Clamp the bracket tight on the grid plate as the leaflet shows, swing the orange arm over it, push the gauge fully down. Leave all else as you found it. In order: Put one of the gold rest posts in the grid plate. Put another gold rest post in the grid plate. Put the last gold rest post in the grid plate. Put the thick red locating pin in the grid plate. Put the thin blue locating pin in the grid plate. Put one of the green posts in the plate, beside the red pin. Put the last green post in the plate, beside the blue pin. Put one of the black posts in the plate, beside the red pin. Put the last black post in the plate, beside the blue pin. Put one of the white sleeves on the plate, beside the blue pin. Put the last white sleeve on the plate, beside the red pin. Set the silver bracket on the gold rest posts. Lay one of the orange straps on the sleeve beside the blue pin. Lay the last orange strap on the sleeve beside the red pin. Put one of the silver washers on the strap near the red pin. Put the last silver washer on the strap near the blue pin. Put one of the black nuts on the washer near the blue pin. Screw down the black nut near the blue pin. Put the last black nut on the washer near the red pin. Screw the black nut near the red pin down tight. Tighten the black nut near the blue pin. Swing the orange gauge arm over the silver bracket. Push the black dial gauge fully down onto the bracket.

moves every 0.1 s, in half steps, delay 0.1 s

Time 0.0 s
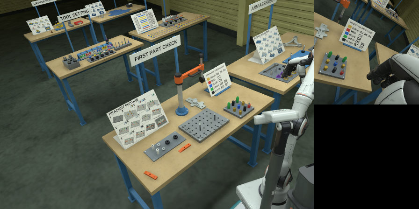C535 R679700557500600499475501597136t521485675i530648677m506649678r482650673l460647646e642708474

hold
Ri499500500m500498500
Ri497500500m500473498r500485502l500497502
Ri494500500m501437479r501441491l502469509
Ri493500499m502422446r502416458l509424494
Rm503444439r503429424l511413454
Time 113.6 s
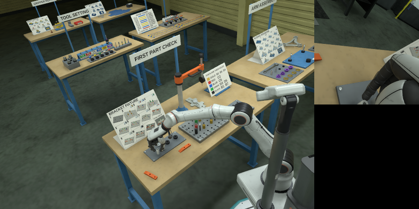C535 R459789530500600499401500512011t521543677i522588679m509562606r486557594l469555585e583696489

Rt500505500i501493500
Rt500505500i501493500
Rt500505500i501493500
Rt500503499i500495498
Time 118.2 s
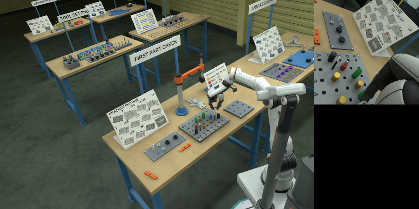C535 R570764597500600500401500512003t522548676i523581679m509564589r485560579l469559572e626683499

R499504497
R501504498
R501506498
R501508498
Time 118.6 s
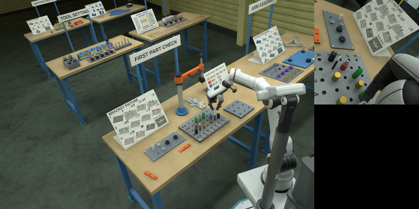C535 R570766597500600499401500512004t522547677i523580678m509564589r486561580l469559572e626683499

R501510498
R503508499
R503506499
hold
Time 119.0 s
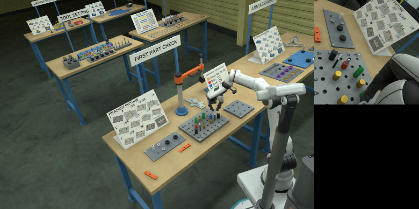C535 R570768597500600499401500512004t522547677i523580678m509564589r486561580l469559572e626683499

hold
hold
R501510498
R503524499
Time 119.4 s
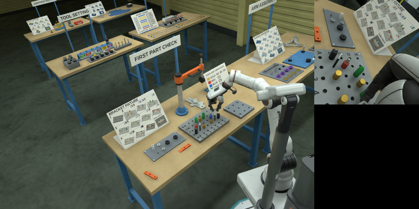C535 R570768597500600499401500512004t522547677i523580678m509564589r486561580l469559572e626683500

R503536499
R503542499
R501546498
R501546498
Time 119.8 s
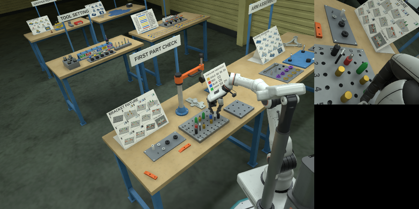C535 R570776597500600499401500512004t522547677i523580679m509564589r486561580l469559572e625684501

R501536498t501515496
R501526498
R501514498
R504510497
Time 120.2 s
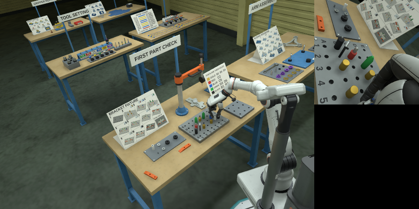C535 R570785597500600499401500512004t522547677i523580678m509564589r486561580l469559572e625685504

R503504499
hold
hold
hold
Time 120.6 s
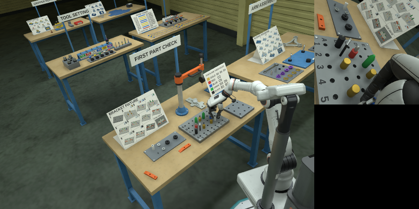C535 R570785597500600499401500512004t522547677i523580679m509564589r486561580l469559572e625685504

R501500498t500508498i501492498
Rt501500500i500499500
Rt500499500i500501500
R503496499t500498500i500501500
R503474499t500498500i500502500
R499448497t500498500i500503500
R487422489t500493500i499511499m500498506r500499502l501498505
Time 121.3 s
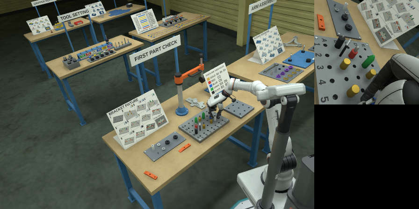C535 R570784597500600499401500512007t522545677i523582679m509564589r486561580l469559572e625685503

R470414483t500490500i499514499m500499505r500497509l500498504
R443438470t500493500m500498511r500499507l501497508
R417468460t500498500i499505500m500500507r500499504l500499504
R405490454m499501506r500500503
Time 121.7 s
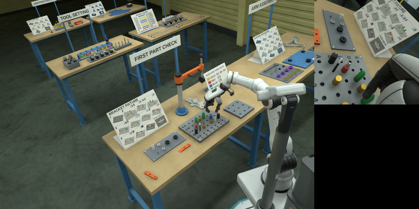C535 R563768594500600500401500512022t522536677i522595678m509563595r486558587l469557577e624683498

R401496452m499500503r500500503l500500502
R402500450m500500503r500500503
R404500451m500500503r500500503l501500502
R404498451m500500503r500500503l501500502
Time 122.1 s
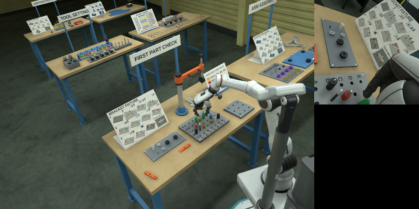C535 R539767583501600499401501512022t522536677i521597678m509562602r486559590l469556581e618682494

R403498453m500500503r500499502l501500502
R403498453r500499502l500500502
R403498453l500499502
R404498451
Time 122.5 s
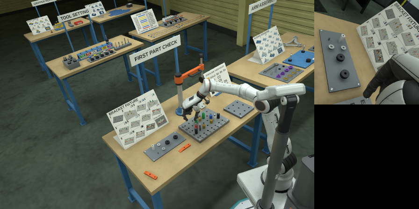C535 R518767573502600499401502512021t522537677i521597678m509562605r486558593l469556583e611684493

R406500452
R404500451l501500500
R405498454
R403498453
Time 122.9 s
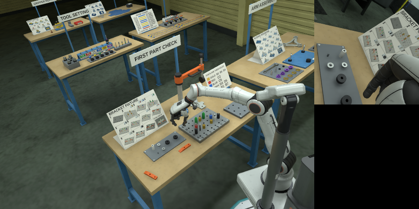C535 R497767563502600500401502512021t522537677i521597678m509562605r486557594l470555584e602687494

R403498453
R403500453
R405498454
R406498452
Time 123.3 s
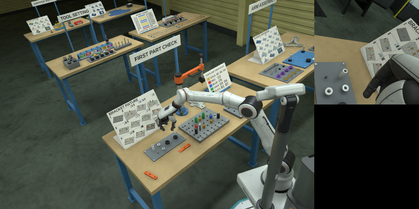C535 R475767553502600500401502512021t522537677i521597678m509562605r486557594l470555584e590693495

R407502453
R410520456
R420538463
R451554476501502503500
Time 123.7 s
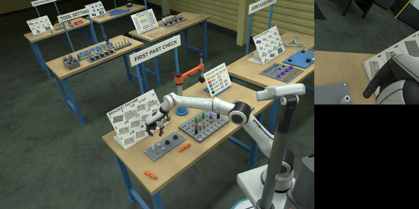C535 R457769544502600500401502512021t522537677i521597678m509562605r486557594l470555584e580700495

R482558491
R500546500
R504532500
R503514499
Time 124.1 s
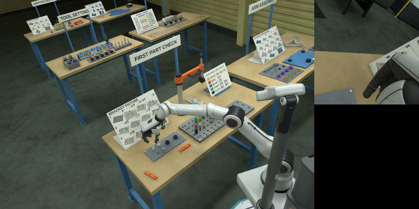C535 R451781541501600500401501513021t522537677i521597678m509562605r486557594l470555584e575704495

hold
hold
R503498499
R503500499
R503510499499500502500
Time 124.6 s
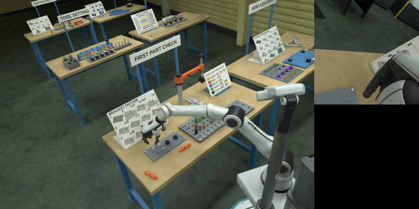C535 R451782541501600500401501513021t522537677i521597678m509562605r486557594l470555584e575704495

R504520502
R504528502
R502526501
R501520498
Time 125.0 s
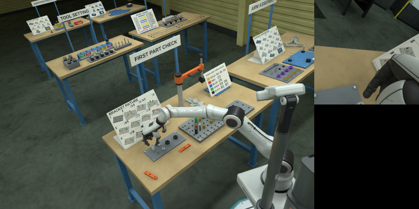C535 R451787542500600500401500513021t522537677i521597678m509562605r486557594l470555584e575705495

R503512499
hold
hold
hold
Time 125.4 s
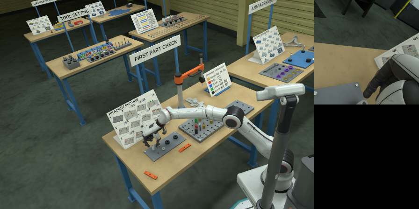C535 R451790542500600500401500513021t522537677i521597678m509562605r486557594l470555584e575705496

R502496496501498503500t500506500i500495500
R503496495
Rt500506500i500495500
Rt499505500i500494500
Rt499505500
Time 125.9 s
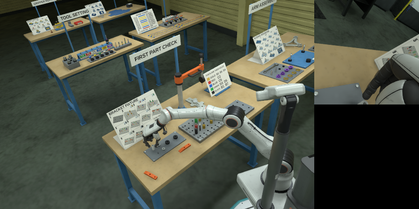C535 R451789541499600500401499512013t522542677i522592678m509562605r486557594l470555584e575705495

Rt499505500i500494500
Rt500505500i500494500
Rt501505500i501494500
Rt500505500i501494500
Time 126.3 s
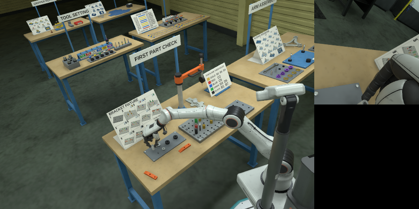C535 R451790541499600500401499512004t521548677i522586679m509562605r486557594l470555584e575705495

Rt501506498i501494498m500500499r500500499
Rt501511496i502489496m500500495r500500496l500501497
Rt501516494i502485494l501501496
R503496499m500500495r500500496
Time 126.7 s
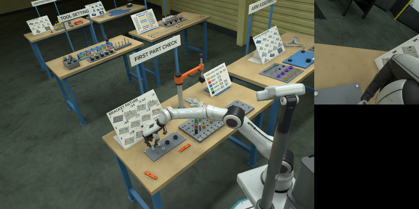C535 R451789541499600500401499512002t521549677i523583678m509562604r486557593l470556584e575705495

R503490499t501516495i502485495m500500496r500500496l501501496
R503470499t502516495m500500496r500500496
R507448499m500500496r500501496l500501497
R526430506m500500496r500501496l500501497
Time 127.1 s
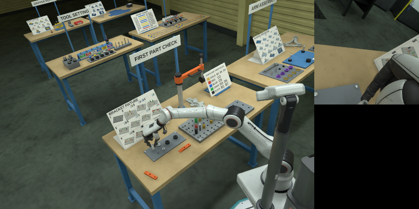C535 R451786541499600500401499512001t521550676i522583678m509563597r486557587l470557578e576704495

R550428516m500500496r500501496l500501497
R576448526m500500496r499501496l500501497
R592470531m500500496r499501497l500501497
R600482533
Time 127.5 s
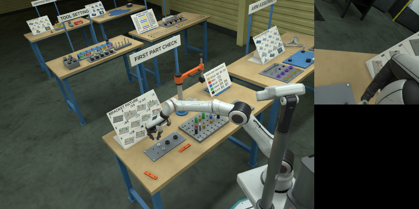C535 R460774545498600501401498512001t521550676i522583678m509563593r486558582l469558575e584697494

R601482534499500497500m500501497r500502498
R600484533
R600484533
R601486534
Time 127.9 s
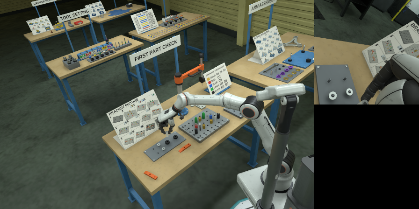C535 R483770553498600501401498512002t521550676i522583678m510564589r486560580l469559573e601686491

R601484534
R601484534
R601484534
R601486534
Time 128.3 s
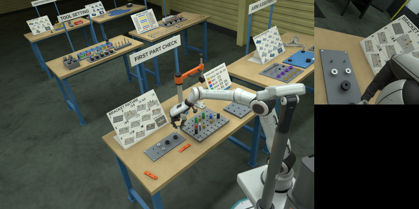C535 R502767560498600501401498512002t521550676i522583678m510564589r486560580l469559573e609683489

R600484533
R600484533
R598486532
R583490527
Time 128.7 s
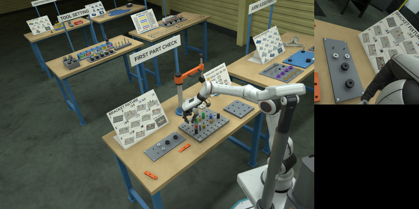C535 R523764567498600501401498512002t521550676i522583678m510564589r486560580l469559573e618680486

R564494520
R540500513
R525504508
R512506503
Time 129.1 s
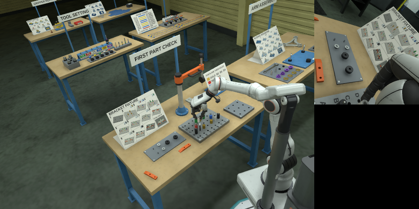C535 R537762572498600500401498512002t521550676i522583678m510564589r486560580l469559573e622679485

R504504500
R501502498501500498500
Rt503515495r499501499
hold
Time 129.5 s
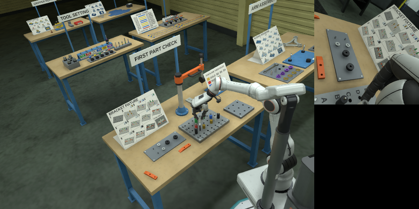C535 R538764573499600500401499512002t521550676i522583678m510564589r486560580l469559573e622679485

hold
hold
R504502497
R504504497
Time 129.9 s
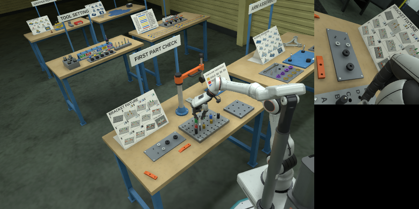C535 R538764573500600500401500512002t522550676i522583678m510564589r485561579l469559572e622679485

R503504499
R503504499
R503506499
R503506499
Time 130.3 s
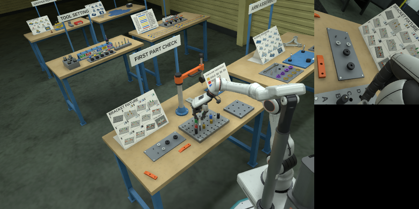C535 R538765572500600500401500512002t522550676i522583678m510564589r485561579l469559572e622679485

R503506499
R503508499
R503508499
R503508499
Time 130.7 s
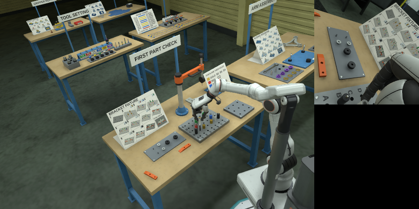C535 R538767572500600500401499512002t522550676i522583678m510564589r485561579l469559572e622679486

hold
hold
hold
R503510499
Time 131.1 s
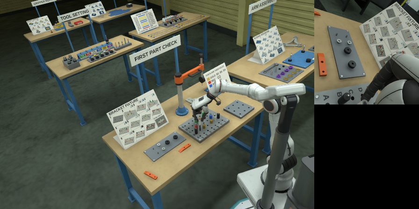C535 R538768573500600500401500512002t522550676i522583678m510564589r485561579l469559572e622679486

R503522499
R503536499
R503544499
R503548499
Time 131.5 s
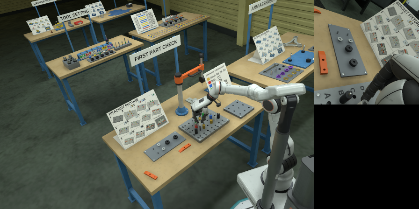C535 R538773573500600500401500512002t522550676i522583678m510564589r485561579l469559572e621680487

R503546499
R503536499
R503526499
R503514499
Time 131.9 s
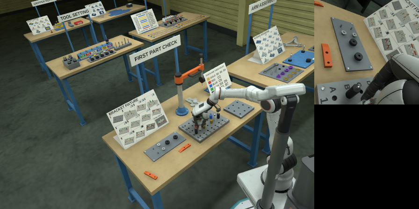C535 R539783573500600500401500512002t522550676i522583678m510564589r485561579l469559572e619681490

R504510497
hold
R503500499
hold
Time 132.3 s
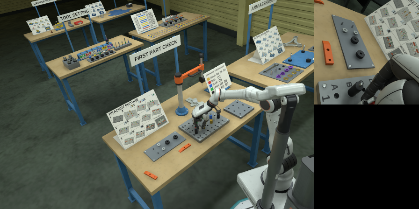C535 R539785572500600500401500512002t522550676i522583678m510564589r485561579l469559572e619681490

hold
Rt501512497i502488496
R503498499t501504499i501496499
Rt500499500i500501500
R503494499t500499500i500501500
R503474504499500502500t500498500i499502500
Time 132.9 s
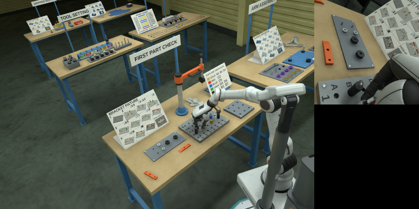C535 R539785573500600500401500512004t522549677i522584678m510564589r485561579l469559572e619681490

R501452516t500498500i499502500
R501442549499498506500t500494500i499506500m500499502r500499502l500499502
R499446580500498509500t500489500i499511500m500500503l500499504
R501464598510500503500t500485500i500515500m499498510r500497508l500498504
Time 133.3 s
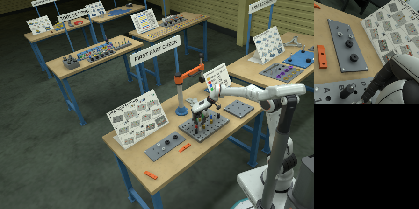C535 R538777577497600500401497511008t521546677i522587678m510564590r485561580l469559573e619681492

R502482601526502493500m499499506r500498506l501498508
R503492599538504485500i500506500m499499510
R503498599546504483500m500500508r500500503l501501504
R503502599547504485500r500500503l501500502
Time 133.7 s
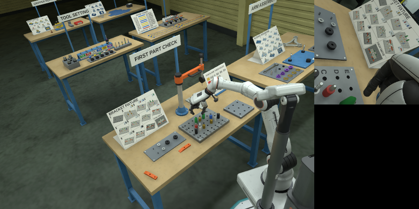C535 R539772600501599515401500512029t521532677i522602678m509562598r485558587l469556581e616685501

R504510602541504489500l501500502
R508516602530504497500r500500503
R509524605521502508500r500500503l501499501
R511528605511500514500r500500503l501499501
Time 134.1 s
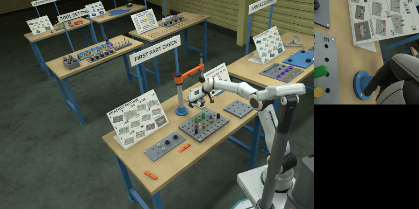C535 R540774623510591540401504515030t521531677i522602678m509562605r486558590l469556583e612689507

R513530606506500516500r500499502
R511530605506498510500
R508528602508496502500r500500501
R506524588511494496500
